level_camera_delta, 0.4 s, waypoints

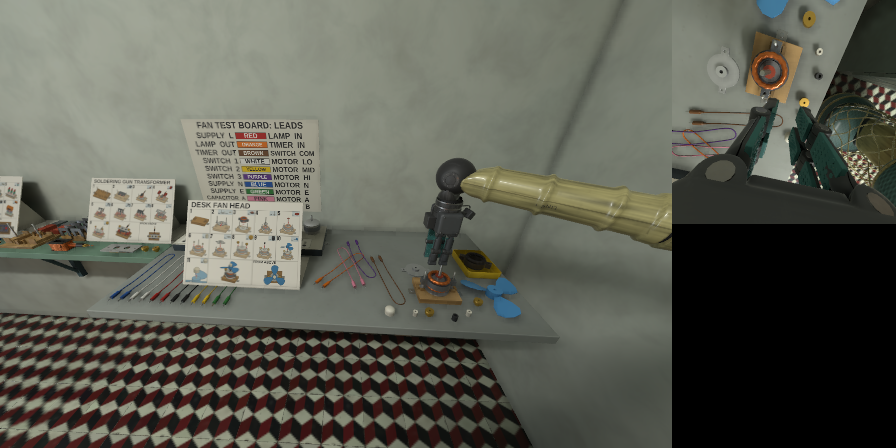R 288 375 535, 0 100 0, -6 0 -100, 26. Base. Camera 557, 0 46 89, 100 0 0

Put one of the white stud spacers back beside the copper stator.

R435624447 B500500500
